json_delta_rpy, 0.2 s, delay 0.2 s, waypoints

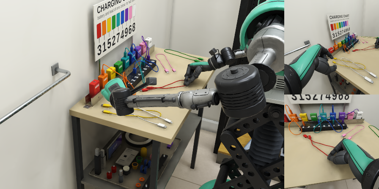R 365 -184 14, 28 53 -80, 91 -41 5, 0, tips 17 41 125, 17 52 126, 6 44 67, -10 41 59, -21 40 53. L 454 297 162, 6 -62 -78, -78 45 -42, 14, tips 15 -26 124, 15 -67 126, 6 -44 74, -10 -40 66, -21 -39 60. Base. Camera 17 1188 744, 33 -80 -50, -91 -40 4

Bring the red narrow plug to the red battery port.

{"right": {"position": {"x": -22.0, "y": -35.6, "z": -1.4}, "rotation": {"roll": -0.1, "pitch": 0.4, "yaw": 0.3}, "thumb": {"thumb_x": -1.8, "thumb_y": 7.9, "thumb_z": -1.9}, "index": {"index_x": 1.1, "index_y": -7.4, "index_z": -2.2}, "middle": {"middle_x": 0.0, "middle_y": -0.9, "middle_z": 0.0}, "ring": {"ring_x": -0.1, "ring_y": 0.1, "ring_z": 0.0}, "little": {"little_x": 0.3, "little_y": 0.0, "little_z": -0.2}}, "left": {"position": {"x": 0.5, "y": -0.2, "z": 0.4}, "thumb": {"thumb_x": 0.1, "thumb_y": 0.0, "thumb_z": 0.0}, "index": {"index_x": -0.1, "index_y": -0.3, "index_z": 0.0}, "middle": {"middle_x": 0.4, "middle_y": 0.8, "middle_z": -0.2}, "ring": {"ring_x": 0.0, "ring_y": 0.0, "ring_z": 0.1}, "little": {"little_x": 0.0, "little_y": 0.2, "little_z": 0.5}}, "base": {"forward": 0.0, "left": -0.7, "turn_left": 0.0}}
